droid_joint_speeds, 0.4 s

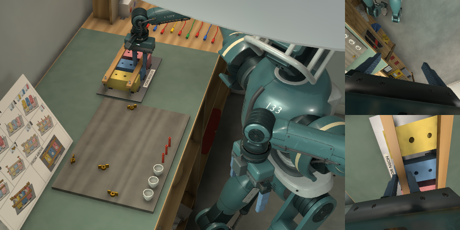R joints 82 110 -94 90 -87 79 -72, 231 -652 74, 0 0 -100, 77 -63 0, 27. L joints -10 129 39 116 -45 92 -136, 323 263 345, 0 0 -100, 0 100 0, 110. Torso joints 403. Base. Camera 879 947 1336, -34 -67 -66, -91 42 4

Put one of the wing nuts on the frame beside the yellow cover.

[0.00, 0.02, 0.11, 0.02, 0.00, 0.11, 0.00, 0.76, 0.00, 0.00, 0.00, 0.00, 0.00, 0.00, 0.00, 0.00, 0.000, 0.000, 0.000, 0.000]
